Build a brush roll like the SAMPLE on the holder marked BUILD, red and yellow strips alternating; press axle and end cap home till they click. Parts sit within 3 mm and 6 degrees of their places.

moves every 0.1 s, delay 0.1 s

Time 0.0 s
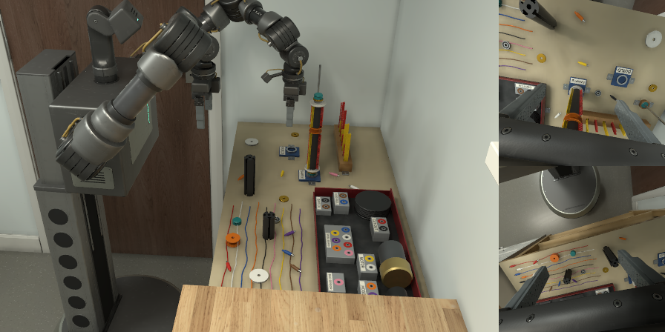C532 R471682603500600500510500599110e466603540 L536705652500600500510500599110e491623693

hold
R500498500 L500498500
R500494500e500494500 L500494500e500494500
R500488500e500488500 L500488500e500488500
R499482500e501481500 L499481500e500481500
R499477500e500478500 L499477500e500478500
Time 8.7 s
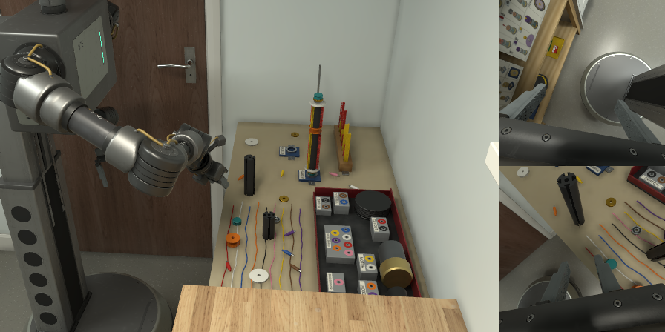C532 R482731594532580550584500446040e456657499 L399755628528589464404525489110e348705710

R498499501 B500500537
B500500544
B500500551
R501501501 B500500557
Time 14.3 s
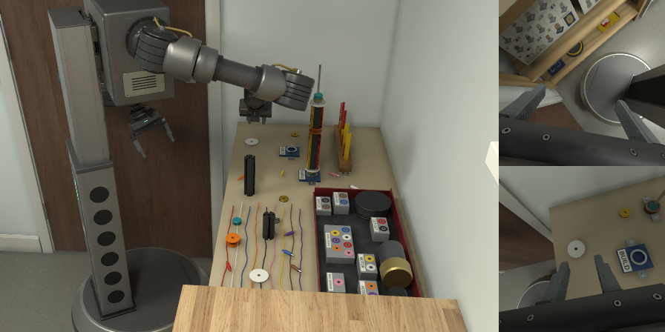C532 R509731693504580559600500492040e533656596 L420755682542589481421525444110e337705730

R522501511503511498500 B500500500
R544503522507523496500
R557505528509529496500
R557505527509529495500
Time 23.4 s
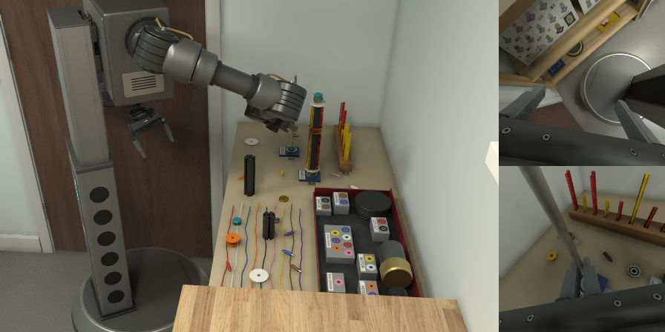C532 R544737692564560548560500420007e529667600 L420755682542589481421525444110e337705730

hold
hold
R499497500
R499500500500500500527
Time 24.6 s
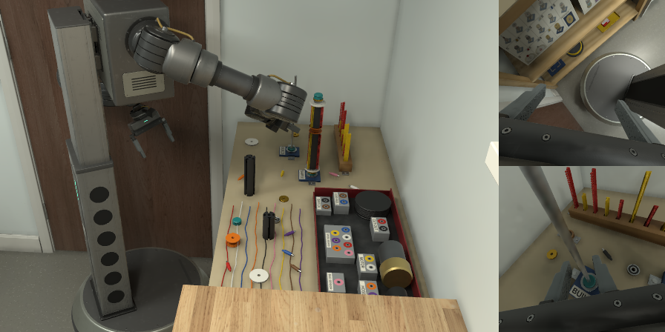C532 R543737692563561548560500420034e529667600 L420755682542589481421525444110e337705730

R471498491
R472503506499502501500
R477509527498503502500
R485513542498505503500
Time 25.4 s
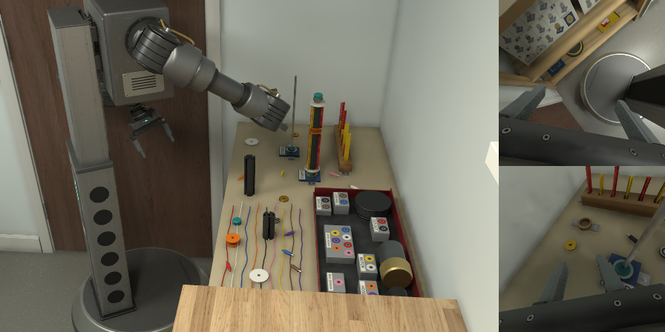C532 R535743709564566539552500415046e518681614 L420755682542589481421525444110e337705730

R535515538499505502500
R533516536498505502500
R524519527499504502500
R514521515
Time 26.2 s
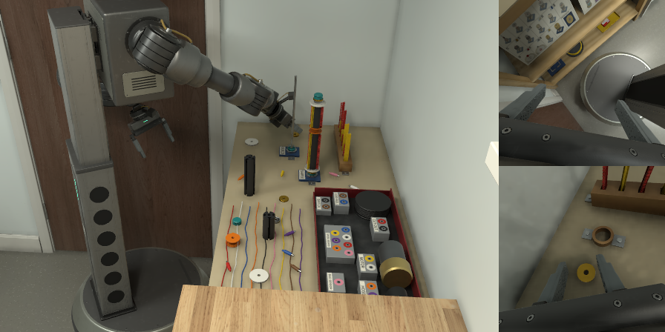C532 R550755726564570533545500411046e504682640 L420755682542589481421525444110e337705730

hold
hold
hold
R501499499
hold
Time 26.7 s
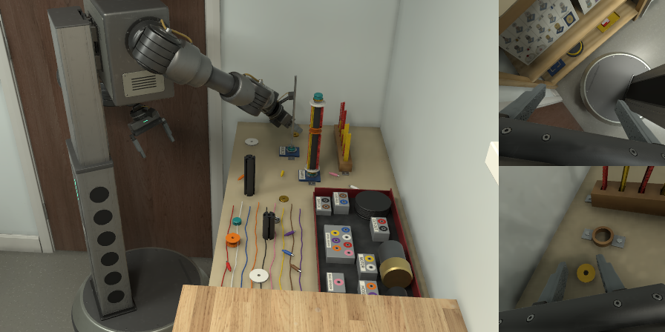C532 R550755726564570533545500411046e505681640 L420755682542589481421525444110e337705730

hold
hold
R500508500
R499515500
R499515500
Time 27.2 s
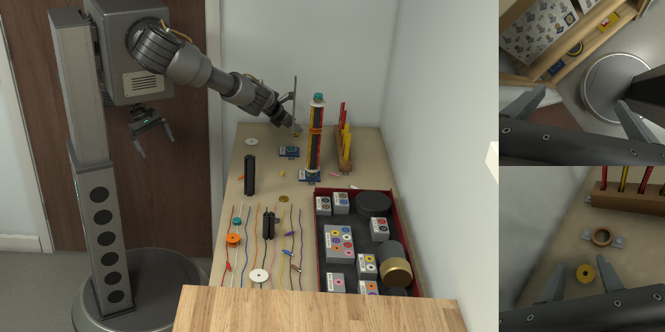C532 R550757726564570533545500411046e503682641 L420755682542589481421525444110e337705730

R499509499
hold
hold
R500500500
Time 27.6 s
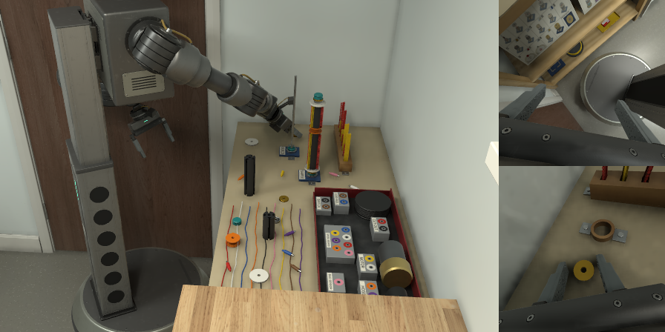C532 R550760726564570533545500411046e502683642 L420755682542589481421525444110e337705730

R500500500500500500477
hold
hold
hold
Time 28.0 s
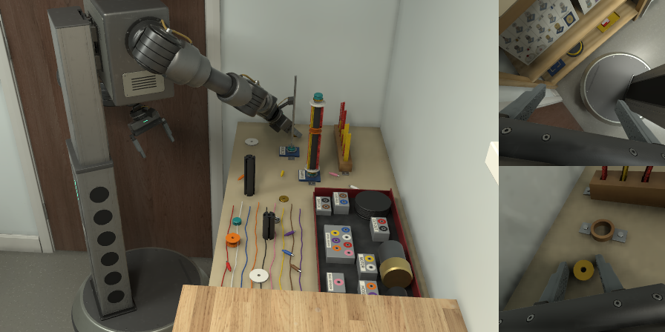C532 R550760726564570533545500411029e502683642 L420755682542589481421525444110e337705730

hold
hold
R500492500
R500477500
R501472500
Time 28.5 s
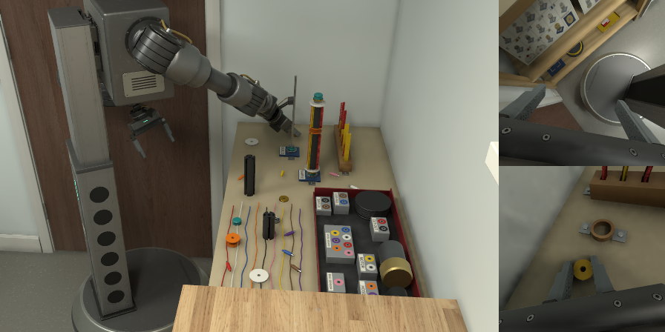C532 R549758726564569533545500411028e504682640 L420755682542589481421525444110e337705730

R501483500
R500495500
hold
hold
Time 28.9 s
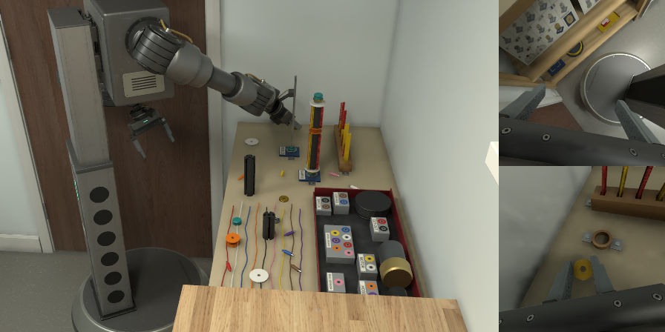C532 R550752726564570533545500411028e506681639 L420755682542589481421525444110e337705730

hold
hold
hold
R500501500
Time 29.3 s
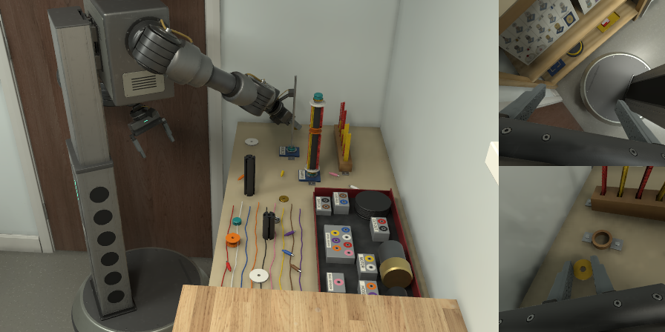C532 R550752726564570533545500411028e506681639 L420755682542589481421525444110e337705730

hold
hold
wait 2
Re504489506
Re506481512
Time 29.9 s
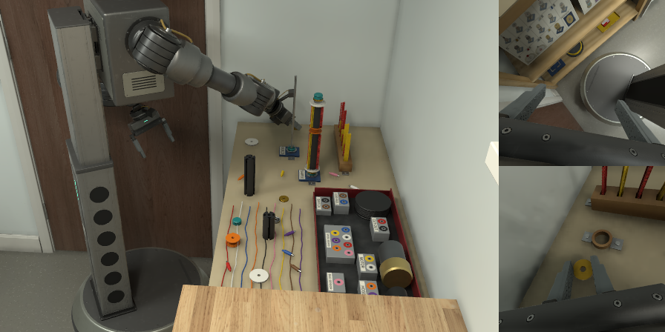C532 R550752726564570533545500411028e506681639 L420755682542589481421525444110e337705730

Re506478515
R499500500e503479516
Re501480516
Re499480517
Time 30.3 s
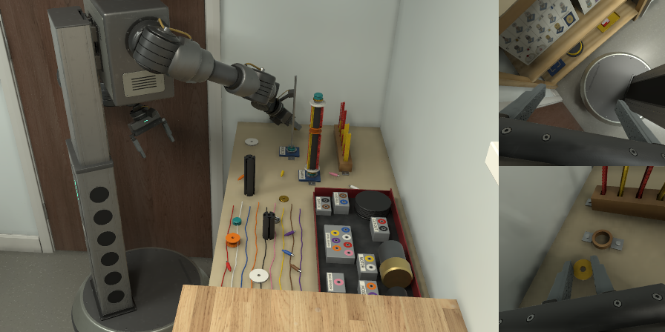C532 R550752726564569533546500411028e508671646 L420755682542589481421525444110e337705731

Re498481518
R500498500e497480518
R494486492500499500500e510472507
R486470482500498500500
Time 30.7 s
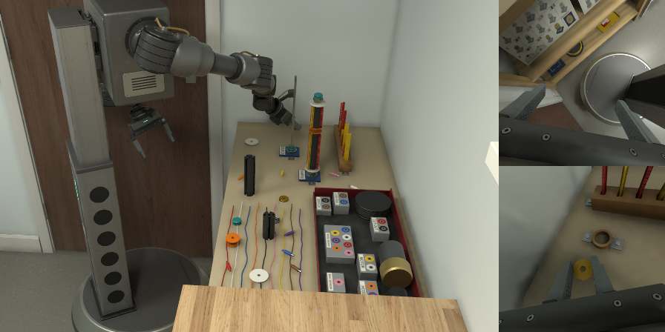C532 R549752726564569533546500411028e509662651 L420755682542589481421525444110e337705730

R482459474500498500500
R480456474500497500500
R480455475500497500500
R480455476500497500500e519473480
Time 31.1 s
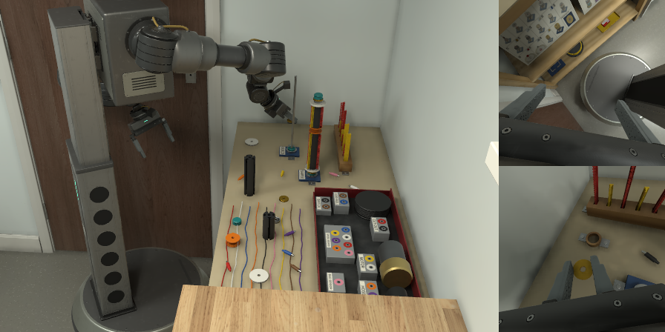C532 R543738718563569535548500412028e519652644 L420755682542589481421525444110e337705730

R480455477500497500500
R480455476499497500500
R480456476500497500500e509472492
R482457477500497500500e504456502
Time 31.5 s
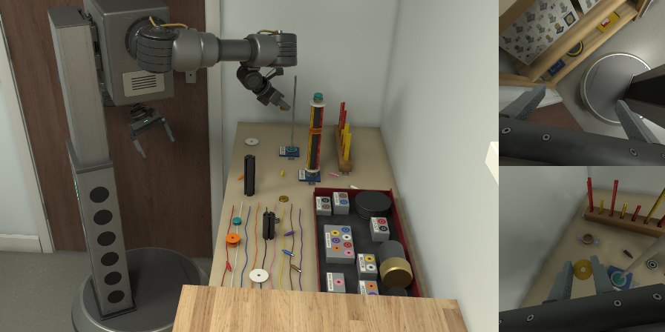C532 R534719706561569538553500415028e526639636 L420755682542589481421525444110e337705731

R483457477500497500500e498439508
R484456476499497500500e493429509
R491454473499497500500e491424501
R501453471e496434484
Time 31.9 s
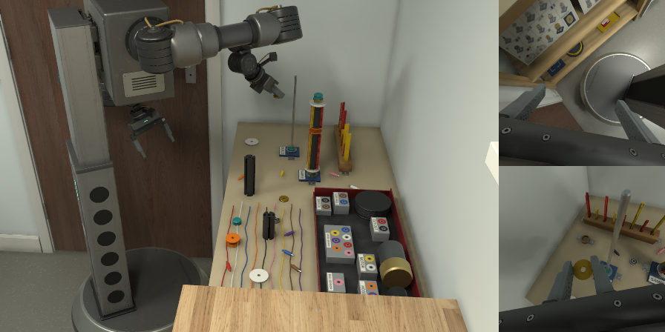C532 R528702697560569541557500417028e525613638 L420755682542589481421525444110e337705730

R512453474500497501500e504447463
R519456479500497501500e508457452
R520468489e507473459
R517483498500498500500e506490473
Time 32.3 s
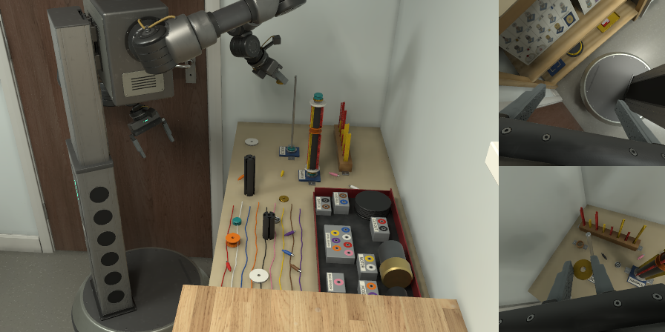C532 R533684687558570542559500419028e527595623 L420755682542589481421525444110e337705731

R512494503
R509497504
R505499503
R503499501501500500500
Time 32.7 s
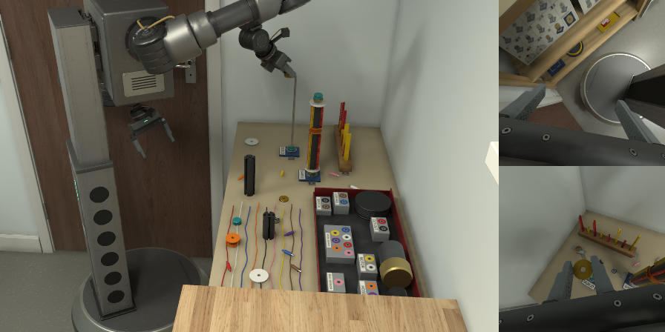C532 R538682688557570543560500420028e528596619 L420755682542589481421525444110e337705731

hold
hold
hold
hold
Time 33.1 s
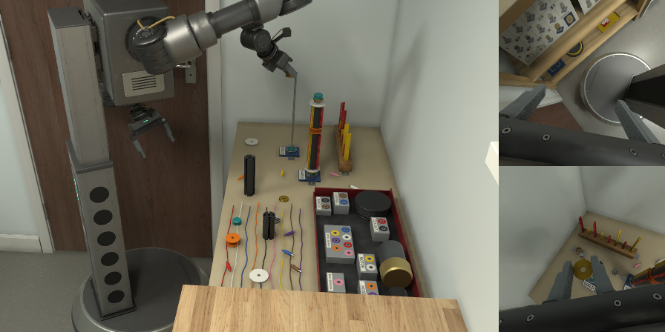C532 R538681688557569544560500420028e528596618 L420755682542589481421525444110e337705731

hold
R509500507
R518501514
R517502513
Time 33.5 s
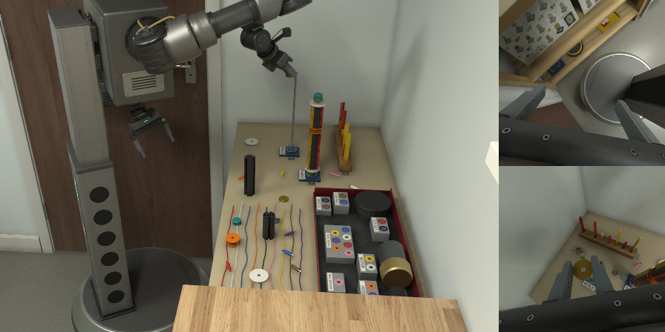C532 R540681689558569543560500420028e529597618 L420755682542589481421525444110e337705731

R509502507
R502503502
R500504500
R499505499
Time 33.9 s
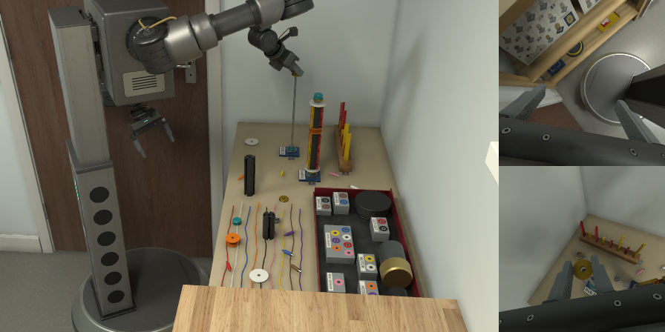C532 R544682692557569543560500420028e530599617 L420755682542589481421525444110e337705731

R500505500
R500504500
hold
R500500500
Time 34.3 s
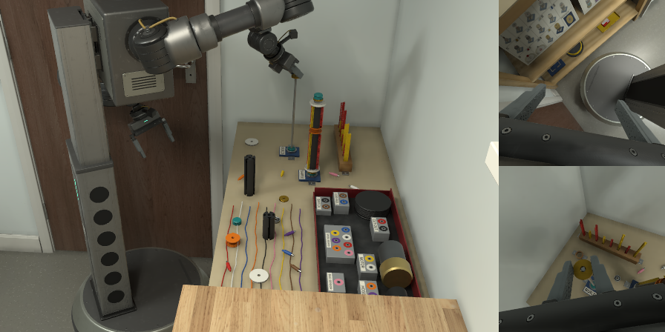C532 R544684692557569544560500420028e530601618 L420755682542589481421525444110e337705731

hold
hold
hold
hold
hold
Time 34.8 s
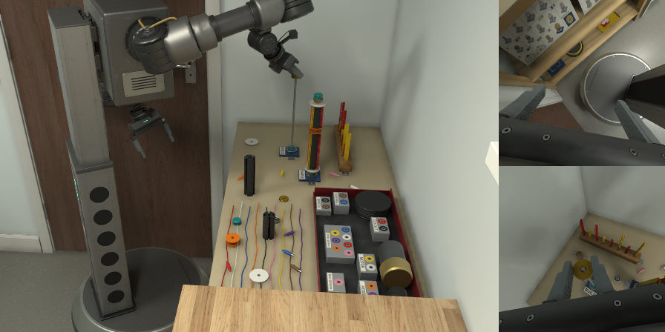C532 R544684692557569544560500420028e530601618 L420755682542589481421525444110e337705731

R500499501
hold
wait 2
R500522500e503515504
R500544499e506532508
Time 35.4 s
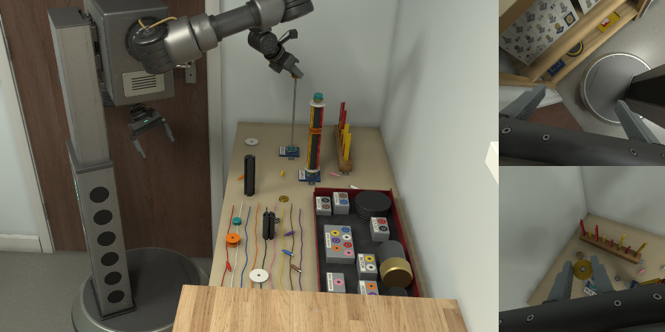C532 R544685692558569543560500420029e530602618 L420755682542589481421525444110e337705731

R500558501
R501558500
R500558499
R499557499
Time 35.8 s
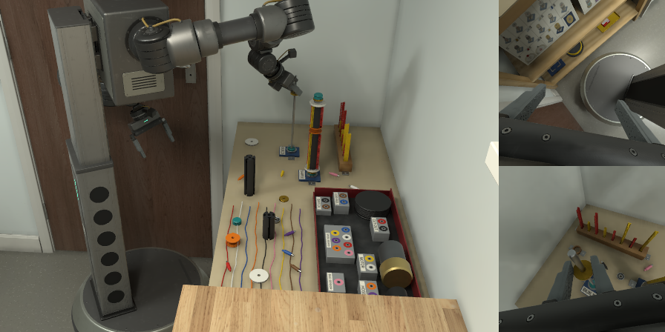C532 R544704693557569543560500420028e533616620 L420755682542589481421525444110e337705731

R499556499e501551496
R500557499e499551494
R500556499e497552491
R500556500e494552491
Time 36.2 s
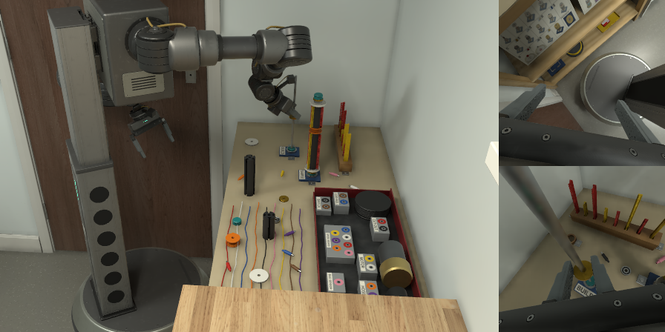C532 R544726692558569543560500420029e533636620 L420755682542589481421525444110e337705730

R500557500e491552492
R499554499e488549493
R499540499e490534497
R499523500e493519500
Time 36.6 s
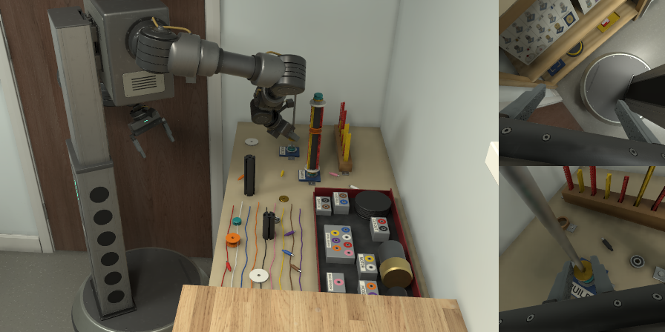C532 R544751692558570543560500420028e529659617 L420755682542589481421525444110e337705730

R500509501
hold
hold
hold
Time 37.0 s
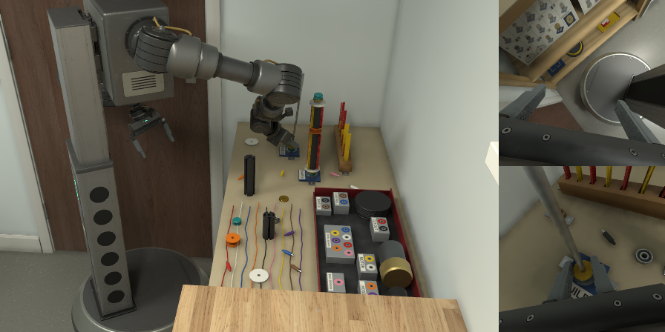C532 R544754693558569544560500420028e528661617 L420755682542589481421525444110e337705731

hold
R499503499499500501516
hold
hold
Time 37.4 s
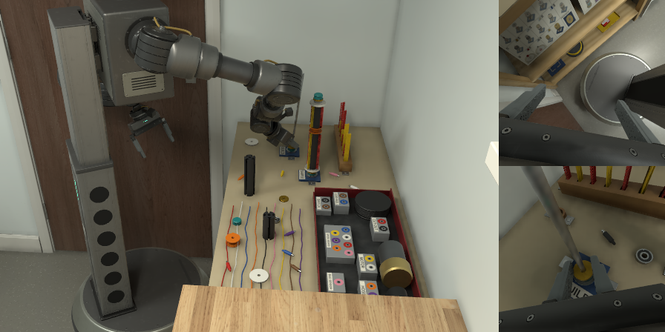C532 R544754692558569544560500420028e528661617 L420755682542589481421525444110e337705731

hold
R499499499
R490495492
R481490483500501500489
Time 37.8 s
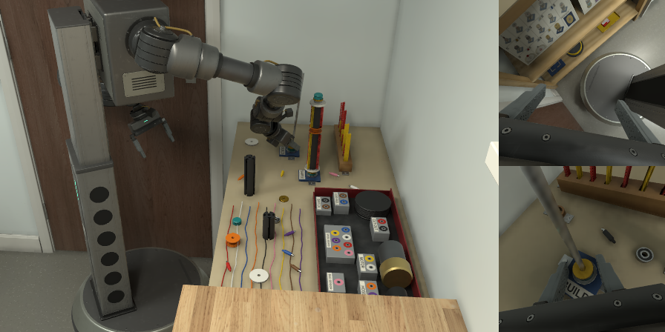C532 R544755692558569543560500420044e528661616 L420755682542589481421525444110e337705731

R487490470500507500500
R502491461500515500500
R522494464500521500500
R537495472500525500500
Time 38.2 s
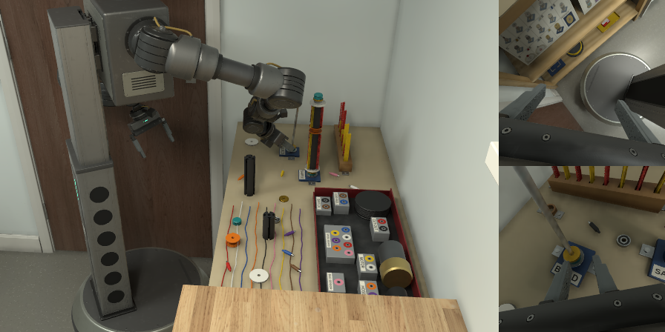C532 R540751682561570538552500415033e530662609 L420755682542589481421525444110e337705731

R547498481500527500500
R548500487500526500500
R536508493500518500500
R520516497500509500500
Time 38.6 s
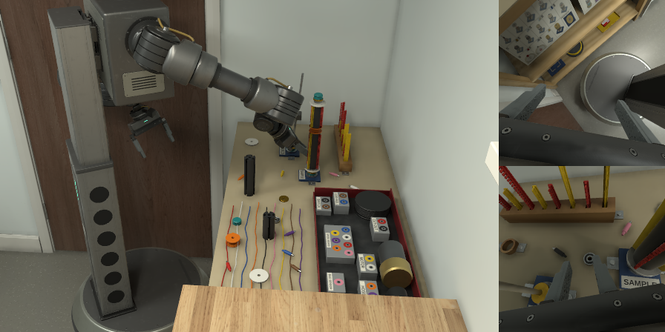C532 R557750673570570515520500402033e526672603 L420755682542589481421525444110e337705731

R508515499
hold
hold
hold
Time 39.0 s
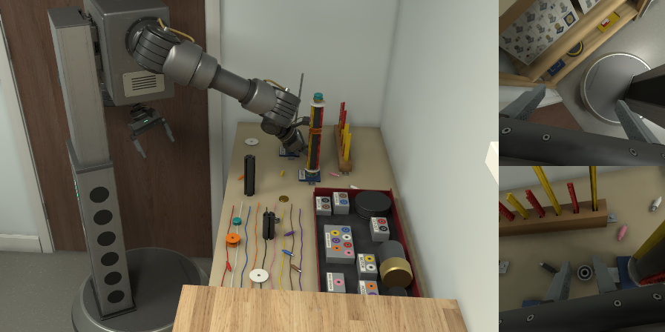C532 R562755672571570509512500401033e524673606 L420755682542589481421525444110e337705731

hold
R499507501
R498514501
R498515500
R499509500
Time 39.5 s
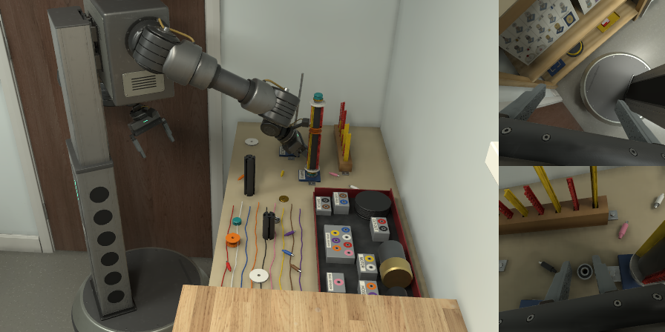C532 R561758672571570509512500401033e524675608 L420755682542589481421525444110e337705731

hold
hold
hold
R500500500500500500467
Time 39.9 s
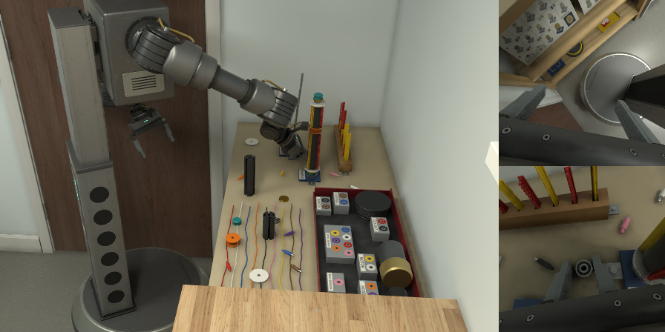C532 R561760672571570509512500401033e523675608 L420755682542589481421525444110e337705731

hold
hold
hold
R500491500
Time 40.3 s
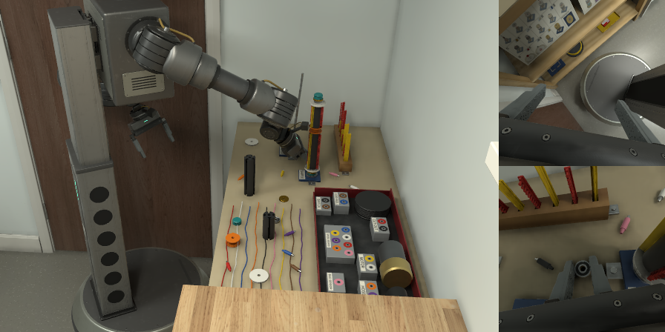C532 R561760672571570509512500401024e523675608 L420755682542589481421525444110e337705731

R500477500
R501472500
R501483499
R500495500
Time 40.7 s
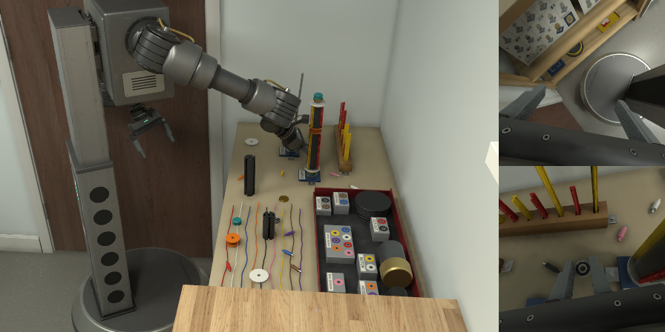C532 R561752672571570509512501401024e525673605 L420755682542589481421525444110e337705731

R500500500
hold
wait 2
R499500499
R499501499
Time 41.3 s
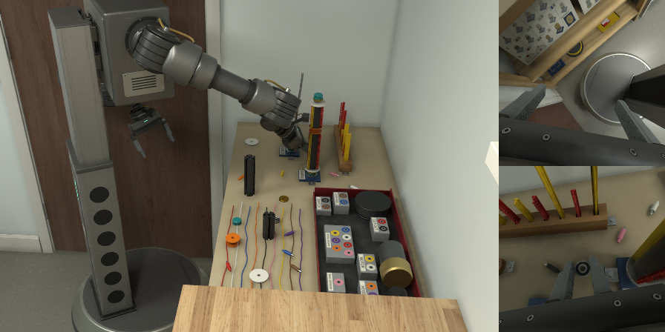C532 R561752672571570509512500401024e525673605 L420755682542589481421525444110e337705731

hold
hold
hold
R495479503500495500500
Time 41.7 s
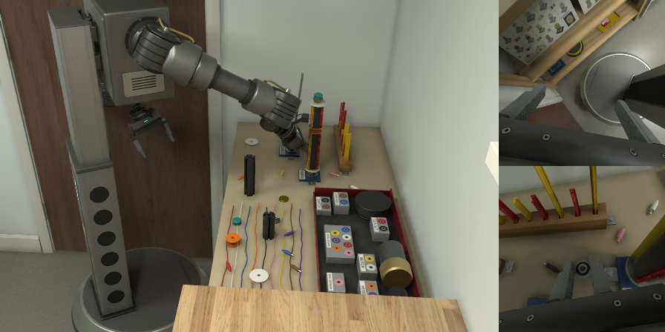C532 R561752672571570509512500401024e525673605 L420755682542589481421525444110e337705731

R490459506500489500500
R488446508500486499500
R487446507500486499500e509483487
R488446508500487500500e508483492
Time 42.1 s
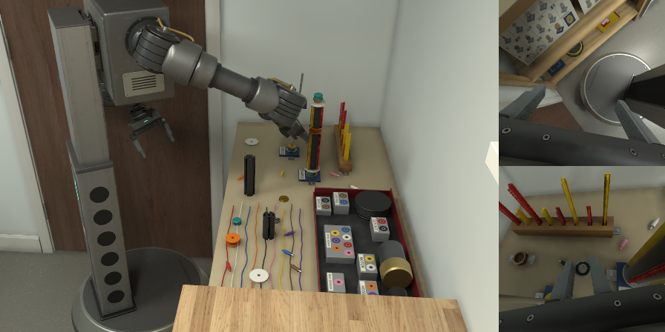C532 R557737674570569519526500403024e527669600 L420755682542589481421525444110e337705731

R488447508499486500500e508482496
R488447509499486500500e511472501
R487447508500486500500e515455504
R487446508500487500500e518438506
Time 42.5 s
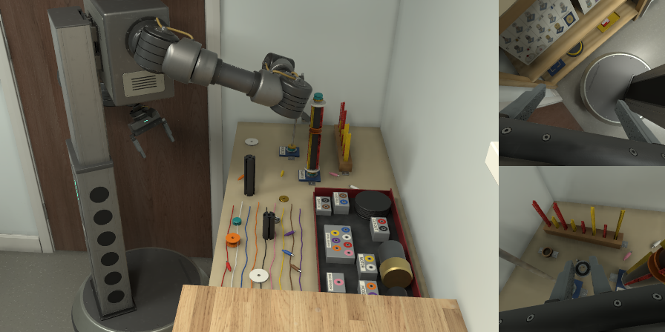C532 R552713678564569534546500411024e533656598 L420755682542589481421525444110e337705731

R487447507499486500500e515432502
R487450507499486500500e510434498
R485454508499486501500e505440496
R479455510500486501500e502443499
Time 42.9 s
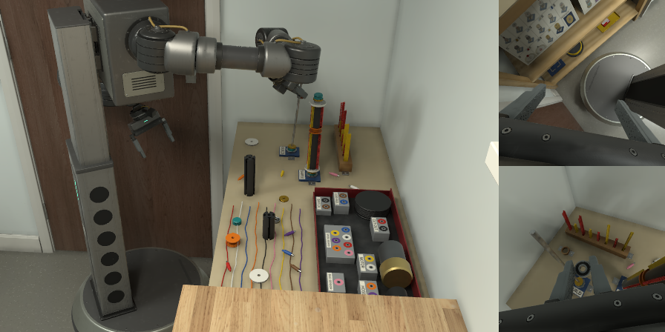C532 R547695680558569543560500420024e537636598 L420755682542589481421525444110e337705730

R475456513500487500500e498447505
R480470513500490500500e497465505
R491488512e498487505
R498498510500497500500
